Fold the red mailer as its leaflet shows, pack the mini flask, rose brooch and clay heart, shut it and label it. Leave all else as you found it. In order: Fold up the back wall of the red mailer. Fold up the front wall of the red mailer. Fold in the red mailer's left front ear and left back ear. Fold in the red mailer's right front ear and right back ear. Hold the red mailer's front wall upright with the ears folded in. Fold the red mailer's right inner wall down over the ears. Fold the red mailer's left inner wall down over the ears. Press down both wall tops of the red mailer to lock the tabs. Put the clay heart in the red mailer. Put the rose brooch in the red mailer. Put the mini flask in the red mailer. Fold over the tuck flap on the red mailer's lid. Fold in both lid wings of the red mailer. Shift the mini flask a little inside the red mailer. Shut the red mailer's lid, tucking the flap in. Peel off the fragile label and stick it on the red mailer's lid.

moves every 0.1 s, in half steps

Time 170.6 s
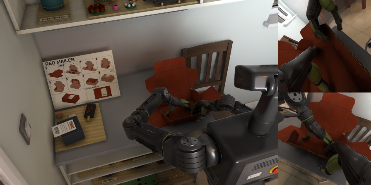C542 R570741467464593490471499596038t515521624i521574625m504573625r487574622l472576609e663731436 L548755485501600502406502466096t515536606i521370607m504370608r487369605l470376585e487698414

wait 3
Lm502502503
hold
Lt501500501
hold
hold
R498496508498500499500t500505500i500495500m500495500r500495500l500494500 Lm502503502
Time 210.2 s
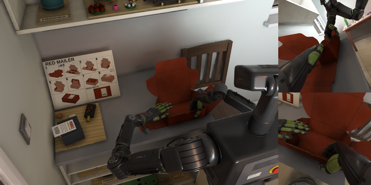C542 R568741474470591470472522594028t515525624i521569625m504568625r487568622l473571609e657725445 L524753471552582525437556446028t550395574i527356597m504346602r483355598l460377585e473712376

Rt500504500m500495500r500494500l500495500
Rt500504500i500497500m500495500r500494500l499495500 Lt500502504
Rt500504500i500496500m500495500r500494500l499495500
Rt500504500m500495500r500494500l499495500
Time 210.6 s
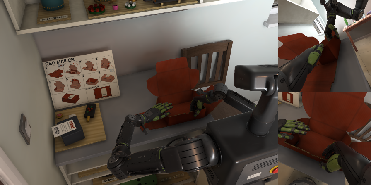C542 R568741474470591470472522594018t515530625i521565625m504562625r487560622l473565609e657725445 L524753471552582525437556446028t550395574i527356597m504346602r483355598l460377585e473712376

Rt500504500i500496500m500495500r500494500l499495500
Rt500505500i500496500m500495500r500494500l499495500 Lt500502503
Rt499500500i500496500m500495500r500494500l499495500
Ri500496501m500495500r500495500l499495500
